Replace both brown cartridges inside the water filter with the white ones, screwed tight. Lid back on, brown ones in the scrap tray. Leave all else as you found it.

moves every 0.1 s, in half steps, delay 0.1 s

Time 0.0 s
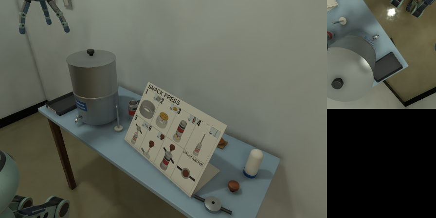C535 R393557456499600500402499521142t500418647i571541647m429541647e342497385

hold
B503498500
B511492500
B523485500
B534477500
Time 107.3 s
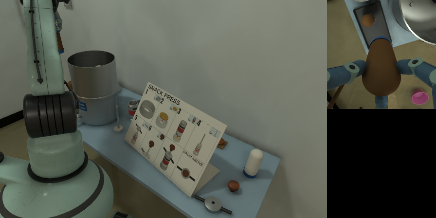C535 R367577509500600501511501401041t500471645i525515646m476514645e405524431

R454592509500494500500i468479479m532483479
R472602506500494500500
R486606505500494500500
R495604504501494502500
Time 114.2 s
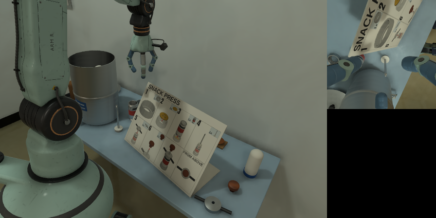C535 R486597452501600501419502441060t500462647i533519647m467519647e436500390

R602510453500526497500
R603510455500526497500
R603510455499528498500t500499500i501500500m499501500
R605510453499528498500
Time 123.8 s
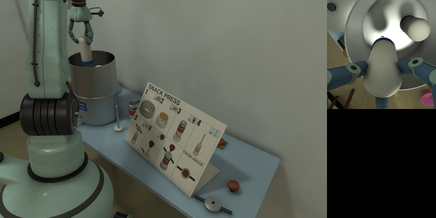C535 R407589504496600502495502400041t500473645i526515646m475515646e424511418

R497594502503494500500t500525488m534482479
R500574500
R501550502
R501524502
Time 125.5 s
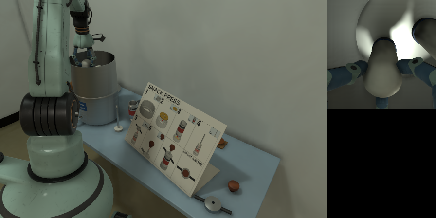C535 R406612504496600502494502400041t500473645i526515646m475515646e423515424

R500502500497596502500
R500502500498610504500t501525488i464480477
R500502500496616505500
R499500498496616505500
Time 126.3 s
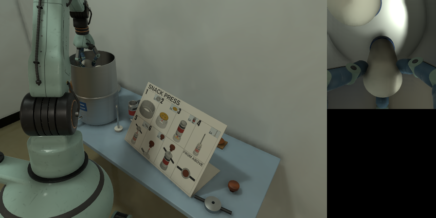C535 R407612504497600503401497511041t500473645i526515646m476515646e423515424

R497500502498618507500
R497500502498618507500
R497500502498616507500
R497500502498616507500
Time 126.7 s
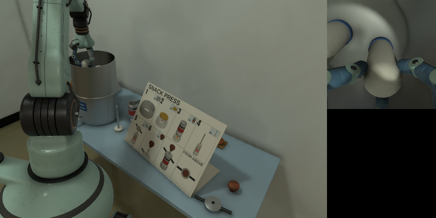C535 R407612504497600502445497583041t500473645i526515646m476515646e423515424

R497500502498618507500
R498500504498618507500
R496500505498618507500t501524489i463481476m532480479
R498500504499616506500
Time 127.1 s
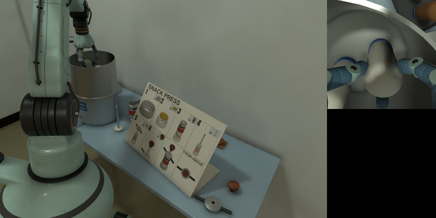C535 R407613503497600502529499596041t500473645i526515647m476516645e423515424

R498500504499618506500t501524489i462481475
R498500504499616506500
R501500504499618506500
R500500503499616506500
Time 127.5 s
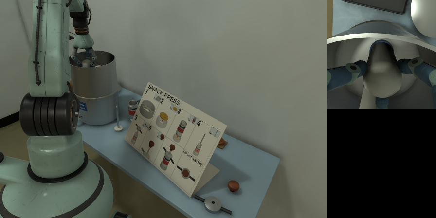C535 R406613504497600502592502538041t500472645i526515647m476515645e423515424

R500500503499616506500t501525489m532482481
R500500503498616504500
R500500503498618504500
R500500503498616504500t501526487i462482474m531483481
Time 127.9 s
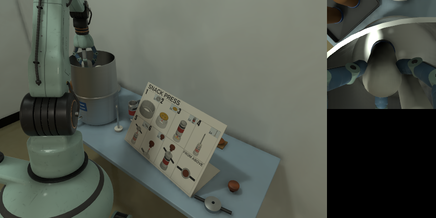C535 R406613504496600503589505454042t500471646i526514646m476514645e423515423

R500500503494604502500
R498500501496584501500
R498500501497548500500t501526488i464482477
R498498501500518500500
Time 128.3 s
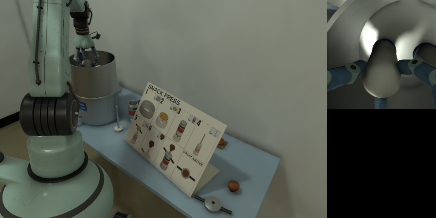C535 R406613504496600503539504408041t500472646i525515646m475514645e423515424

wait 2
R500500500t501520492i472485484m526487487
Rt500507498i489494496m509495497
Rt500499500i501500500m499500500
Rt500497500i502501500m498501500
Rt500497500i503501500m498501500
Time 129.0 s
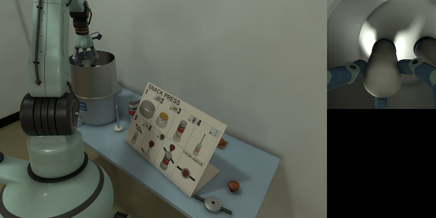C535 R406613504496600503535504407045t500470646i527516646m473515645e423515424

hold
Ri501501500m499501500
hold
R500500500500494500500m501500500
R500492500500466500500m501500500
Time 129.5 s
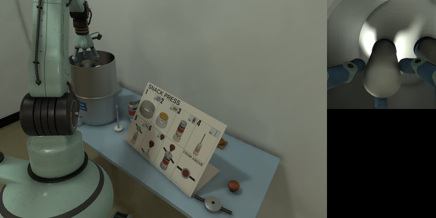C535 R406613504496600503537504407049t500468646i529517646m471516645e423515424

R500486500502434499500
R500486500505406496500t500499500i501500500m499500500
R499492498506392498500
R500496500505386496500
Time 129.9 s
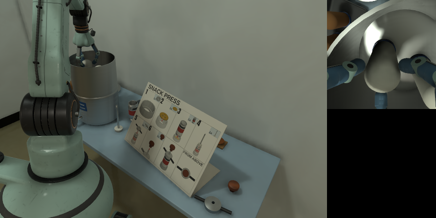C535 R406610504495600503585506448050t500467646i529517646m471516646e424514423

R501498502506384495500t500499500m499501500
R500500500506384495500t500499500m499501501
R502500499505382494500t500499500
R500500500505382494500t500499500i501500500
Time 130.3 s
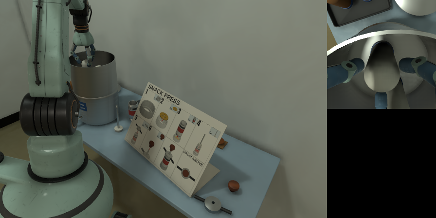C535 R406610504495600504594503533052t500466646i529517646m470517646e424514422

R500500500505384496500m500501500
R500500500505384496500
R500498500505384494500
R500498500505382494500
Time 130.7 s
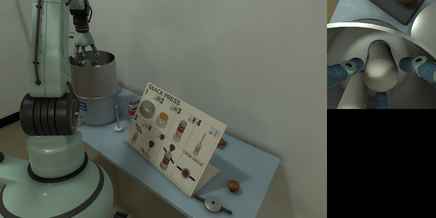C535 R406610504495600504535498594053t500466646i530517646m470518646e424514422

R500500500504384495500
R500500500504384495500
R498500501506382495500
R498500501506384495500
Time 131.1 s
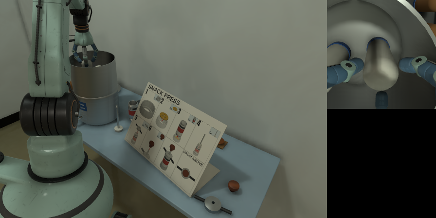C535 R406610504495600504450494586053t500466646i530517646m470518646e424514422

R500500500505384494500
R500500500505384494500
R500500500505384494500
R500500500505384494500
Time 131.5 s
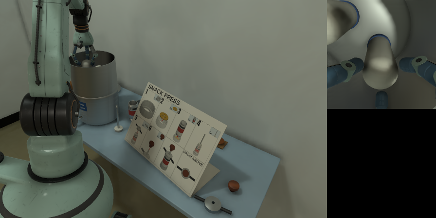C535 R406610504495600504402495517053t500466646i530517646m470518646e424514422

R500500500505384496500
R500500500505384496500
R500500500505382494500
R500502500505382494500
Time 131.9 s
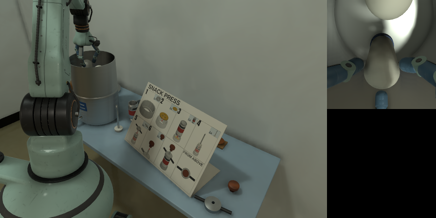C535 R406610504495600503424498435053t500466646i530517646m471517646e424514422

R500506500506386495500
R500512500505400496500
R500514500505418496500t500505500i495498500m504497500
R500510500503452498500t500511500i490495500m509494500
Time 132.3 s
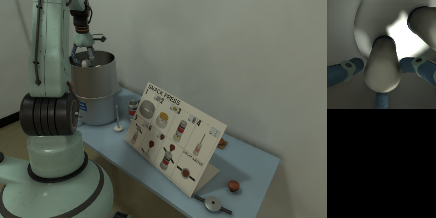C535 R406612504495600503489503401052t500466646i530517646m471517646e424514423

Rt500511500i490495500m509494500
R500500500500498500500t500505498i491495497m508496497
Rt500516492i478486488m521488489
Rt500526485i467480477m533482478
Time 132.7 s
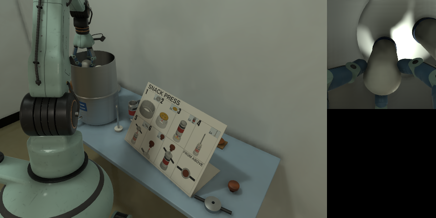C535 R406612504495600503497503400043t500471646i526516647m474514646e424514423

R500500500500506500500t500527486i466480477m533482478
R500500500498534501500t500526487i467480479m533482479
R500498500497568502500
R500498500496594505500i467481479
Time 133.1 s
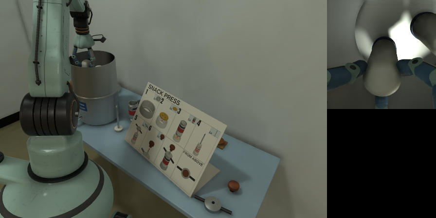C535 R406612504495600503472502404042t500472645i526515646m475514646e424514423

R500500500496610505500
R499500498495616506500
R497500500495616506500
R497500500495616506500
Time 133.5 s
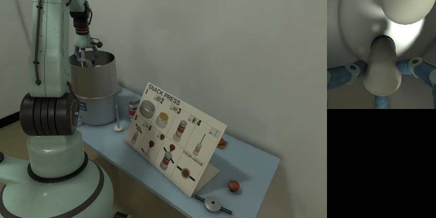C535 R407612504496600504409498458042t500472645i526515646m476515646e424514423

R497498500493616508500
R497498500493616508500
R497500500495618506500
R497500500496618508500
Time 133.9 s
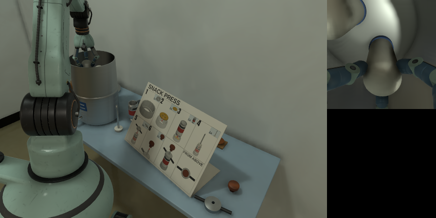C535 R407613504497600503410496543041t500472644i526515646m476515646e423515423

R497500500496618508500
R496500501496616508500t500524489i465481477m531480479
R496500501497618510500
R497500502497616510500
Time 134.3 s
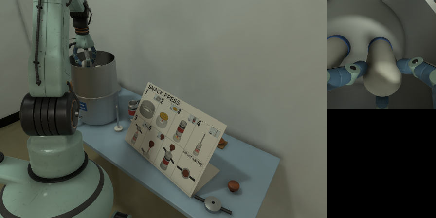C535 R407613504497600503476496597041t500472644i526515646m476515645e423515423

R497500502496618508500
R497498502496618508500
R497498502499618508500
R498498504499616508500
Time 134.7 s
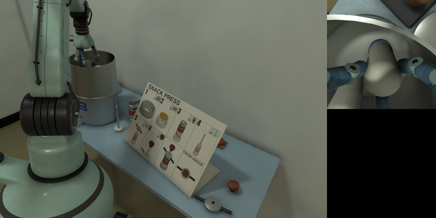C535 R407613504496600502559500580041t500472645i526515646m476515645e423515424

R498498504498616507500i465482477m530481481
R498498504498616507500
R498498504498618507500
R500498503499618506500
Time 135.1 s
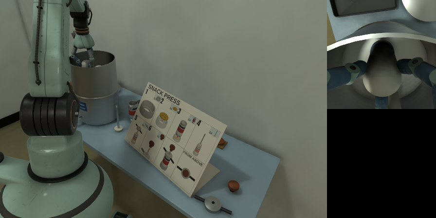C535 R406613504495600502600504506042t500472645i526515646m476514644e423515424

R500498503499618506500
R500498503498618507500
R500500503496616505500
R498500501494602502500
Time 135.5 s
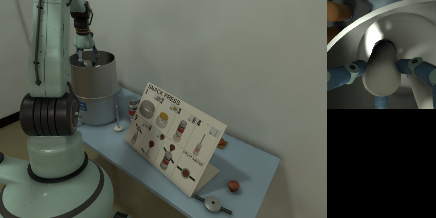C535 R406613504494600504569507428042t500471645i526514646m475513644e424514423

R498500501495586504500
R498498501498550501500
R498498501500518500500
hold
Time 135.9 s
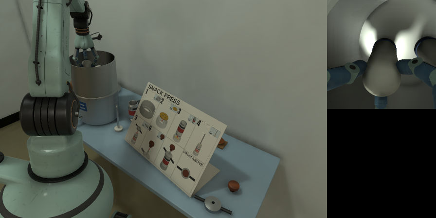C535 R406613504495600504534505406042t500471645i525514645m475514645e424514423

hold
Rt500520492i473486486m524486488
Rt500507498i490495497m509495497
Rt500499500i501500500m499500500
Rt500497500i502501500m498501500
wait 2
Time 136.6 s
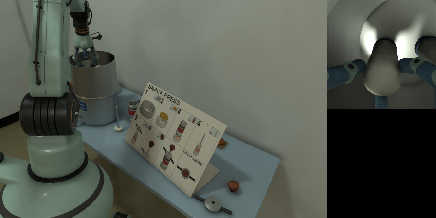C535 R406613504495600504534505406048t500468646i528516646m473515645e424514423

R500500500500494500500
R500492500502464499500
R500486500503432498500
R500486500505406496500
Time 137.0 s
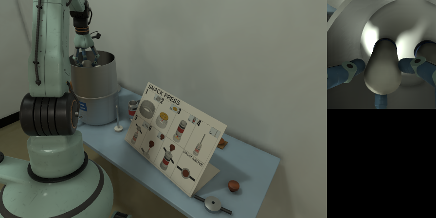C535 R406611504495600504557506418048t500468645i529516646m472515645e424514423

R500492500508392497500
R500496500508386497500
R503498500508382494500
R501500502507382492500
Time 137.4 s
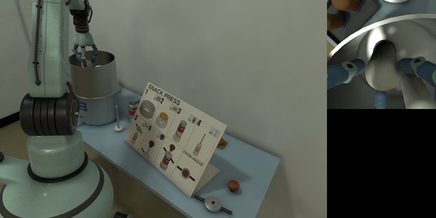C535 R406610504494600505599507488048t500468645i528516646m472515645e424513422

R500500500505384494500
R500500500506382495500
R500500500506384495500
R500500500508382494500
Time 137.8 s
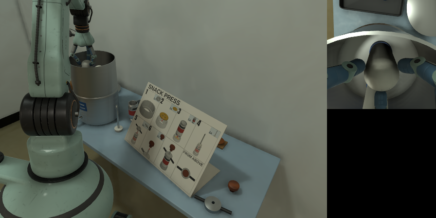C535 R406610504494600504572502569048t500468645i528516646m472515645e424513422

R500500500508384494500
R500500500507384492500
R500500500505384494500
R500500500505384494500t500499500i501501500m499501500
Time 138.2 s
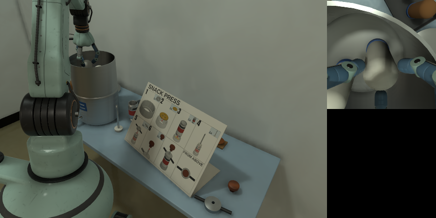C535 R406610504494600504493495600048t500468645i528516646m472515645e424513422

R500500500507384492500t500498501i502501501m498502501
R500500500508384494500t500498501
R500500500506384495500t500498501
R500500500505382494500i501501500m499501501
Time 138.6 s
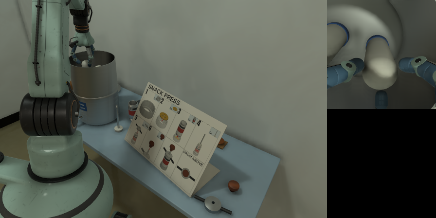C535 R406610504493600505419492558052t500466646i530517647m471517646e424513422

R500500500507384492500
R500500500507384492500
R500500500507384492500
R500500500506382495500
